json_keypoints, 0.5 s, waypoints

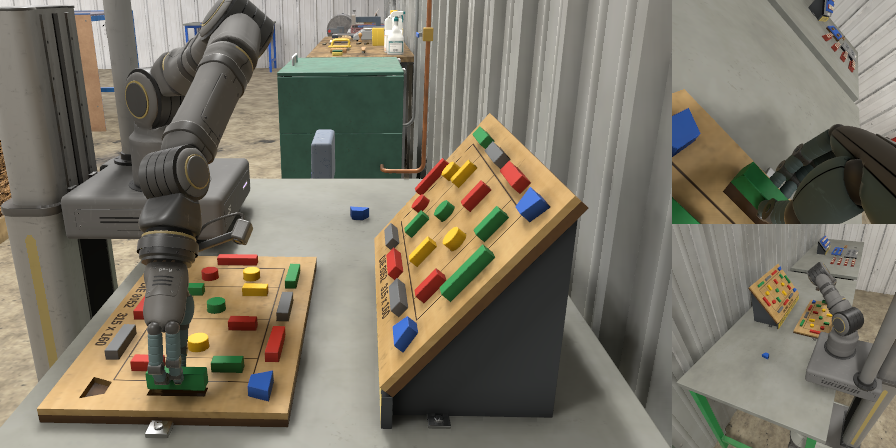R 219 -538 49, 0 0 -100, 1 -100 0, 10, tips 13 28 104, 17 51 104, 4 51 105. Base. Camera 424 -1124 433, -5 94 -34, 100 5 -1
{"arm": {"points": [219.0, -538.3, 169.4, 218.8, -522.8, 49.5, 219.0, -553.1, 49.4], "thumb": [13.0, 27.7, 104.5], "index": [17.4, 50.6, 104.4], "middle": [3.9, 50.7, 104.7]}, "base": [0.0, 0.0, 0.000]}

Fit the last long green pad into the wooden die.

{"arm": {"points": [218.1, -535.4, 166.2, 216.8, -525.1, 46.3, 217.3, -545.1, 46.2], "thumb": [14.2, 42.5, 99.5], "index": [17.4, 41.8, 101.8], "middle": [3.7, 45.4, 102.6]}, "base": [-0.2, -0.1, 0.000]}
